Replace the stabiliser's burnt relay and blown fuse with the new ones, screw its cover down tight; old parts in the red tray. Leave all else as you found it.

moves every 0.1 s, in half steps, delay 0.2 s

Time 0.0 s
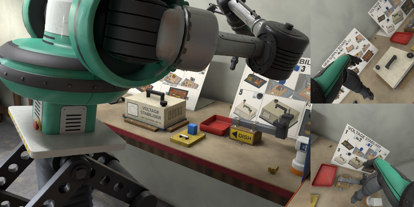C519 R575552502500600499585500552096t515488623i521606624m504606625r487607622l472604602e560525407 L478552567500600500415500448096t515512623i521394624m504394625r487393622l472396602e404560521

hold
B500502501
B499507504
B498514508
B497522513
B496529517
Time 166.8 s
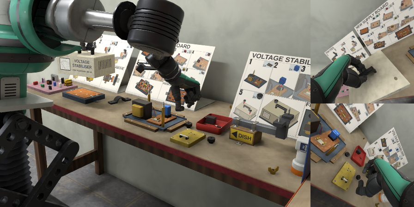C519 R528591498521596482564500577011t517529607i518566608m506543574r490541566l479539560e501515407 L427551592500600500453500411008t515464624i524441625m508441626r491466565l479460553e334516591

R500542500t500498500i500499500m500501500r500499500l500501500
R500542500t500500499i500497499
R500542500t501509497i501492497m500500498r500500498l501500498
R500538500t500502500i500501500m500500501r501500500l500499500
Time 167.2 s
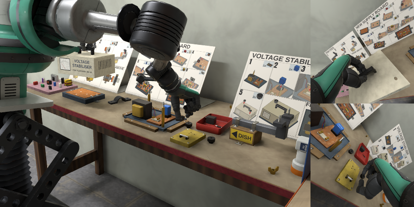C519 R528600497521596482564500577008t517530606i518561607m506543573r490540566l478539559e502517409 L427551592500600500453500411008t515464624i524441625m508441626r491466565l479460553e334516591

R500530500m500500501r500500501
R499516498
hold
hold
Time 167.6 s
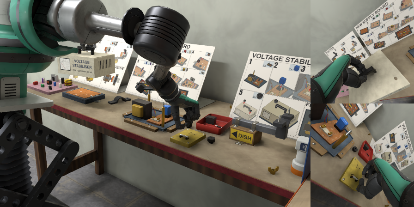C519 R528607497521596482564500577005t517532606i518562607m506544574r490540566l478539559e504520412 L427551592500600500453500411008t515464624i524441625m508441626r491466565l479460553e334516591

hold
R500516500
R500530500
R499536498
R499530498
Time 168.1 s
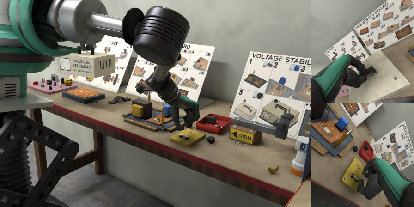C519 R528608497521596482564500577007t517531606i518563607m506544574r490540566l478539559e504520412 L427551592500600500453500411008t515464624i524441625m508441626r491466565l479460553e334516591

R500526500
R500520500
R500512500
hold
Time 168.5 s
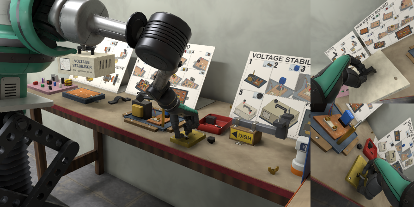C519 R528615497521596482564500577007t517531606i518563607m506544574r490540566l478539559e505523415 L427551592500600500453500411008t515464624i524441625m508441626r491466565l479460553e334516591

Ri499501501
hold
Rt501502501i500499502
R497502500t500504500i500496501
hold
Rt500503500i500496500
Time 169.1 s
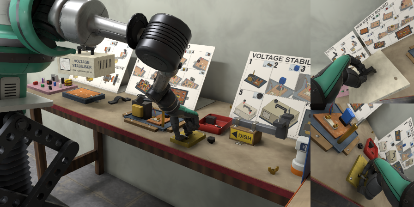C519 R528616497521596482564500577006t517532606i518562607m506544574r490540566l478539559e505524415 L427551591500600500453500411008t515464624i524441625m508441626r491466565l479460553e334516591

Ri500496501
R498502497t500497500i500496501
Ri500496501
R499502498i500496500
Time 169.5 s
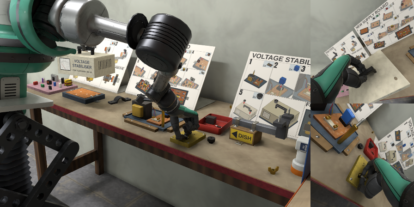C519 R528616497521596482564500577000t517536606i518558607m506544574r490540566l478539559e505524415 L427551592500600500453500411008t515464624i524441625m508441626r491466565l479460553e334516591

Ri500496500
Rt500502500i500499500r500500499
Rt501505499i501498499m500500498r500501498l501501498
R498500497t501507497i501496497m500500497r500500497l501501497
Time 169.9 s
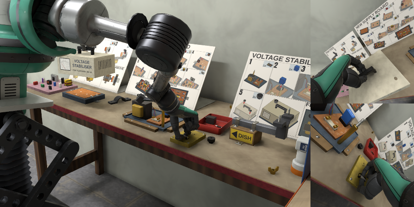C519 R528616497521596482564500577001t517532606i519554607m506544574r490540566l478539559e505524415 L427551592500600500453500411008t515464624i524441625m508441626r491466565l479460553e334516591

Rm500500497r500500497
R499502498t501505498i501495498m500500497r500500497l501501498
Rt500502500i500496499m500500497r500500497l501501498
Ri500497500m500500497r500500497l500500498
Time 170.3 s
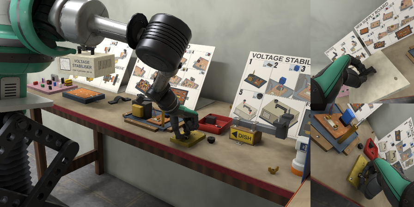C519 R528616497521596482564500577000t518536605i519553607m506544572r490540563l479540557e505523415 L427551592500600500453500411008t515464624i524441625m508441626r491466565l479460553e334516591

Ri500497499m500500497r500500497l500500498
Rt501503498i501496498m500500497l500500498
Rt501504498m500500497r500501497l500501498
Rt501505498i501495498m500500497l500501498
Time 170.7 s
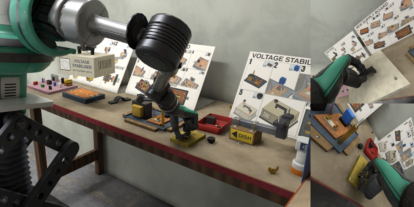C519 R528616497521596482564500577000t517536606i519553607m506544567r490540559l479540554e505524415 L427551592500600500453500411008t515464624i524441625m508441626r491466565l479460553e334516591

Rm500500497
Rm500501498r500501499l500501499
Ri501494497
R500498500
R499492498r500501499
